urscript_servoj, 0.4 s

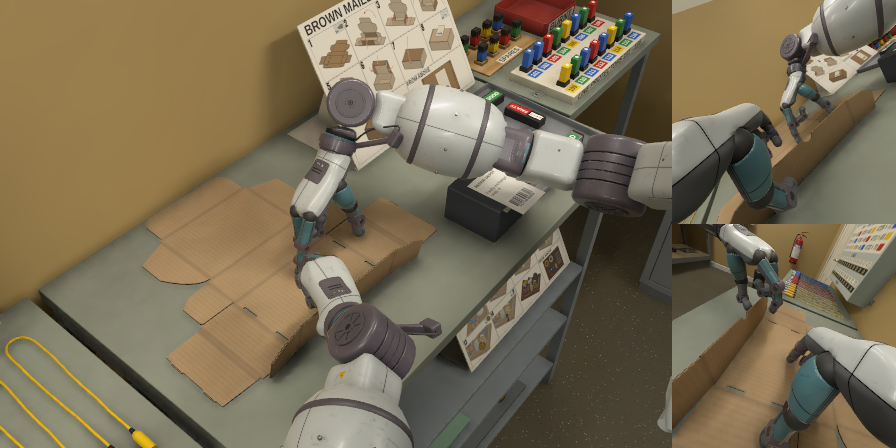R joints 73 20 -40 70 78 -87 -50, 772 -50 18, -19 2 -98, 11 99 0, 83, tips 23 -14 151, 23 125 154, 8 54 93. L joints 59 51 -59 124 7 -47 55, 669 90 61, 42 -17 -89, -81 38 -45, 38, tips 23 -18 143, 22 -98 145, 8 -54 93. Torso joints 467. Base. Camera 141 670 952, 48 -56 -68, -76 -65 0
servoj([1.2776, 0.3507, -0.7013, 1.2241, 1.3672, -1.5194, -0.8689]) # right
rq_move(78) # right
set_thumb([0.023, -0.014, 0.151]) # right
set_index([0.023, 0.125, 0.154]) # right
set_middle([0.008, 0.054, 0.093]) # right
servoj([1.0218, 0.8987, -1.0251, 2.1649, 0.1183, -0.8256, 0.9549]) # left
rq_move(174) # left
set_thumb([0.023, -0.018, 0.143]) # left
set_index([0.022, -0.098, 0.145]) # left
set_middle([0.008, -0.054, 0.093]) # left
set_torso([0.467])
set_base([0.000, 0.000, 0.0000])

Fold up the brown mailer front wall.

servoj([1.2687, 0.3455, -0.7142, 1.1993, 1.3508, -1.5110, -0.8679]) # right
rq_move(111) # right
set_thumb([0.027, -0.009, 0.152]) # right
set_index([0.020, 0.112, 0.156]) # right
servoj([1.3145, 1.0715, -1.2702, 2.0240, 0.8084, -0.4708, 0.4049]) # left
set_thumb([0.022, -0.018, 0.143]) # left
set_index([0.022, -0.099, 0.145]) # left
set_torso([0.466])
